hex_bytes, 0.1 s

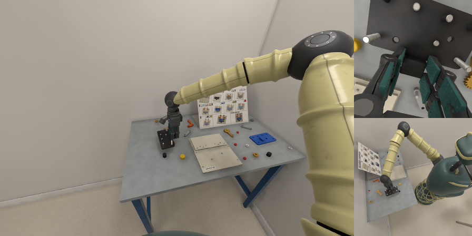R -20 493 546, 0 100 1, -31 -1 95, 36. Base. Camera 575, 0 57 82, 100 0 0

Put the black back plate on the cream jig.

71973A80B7FE7FB9B6FFF800800800
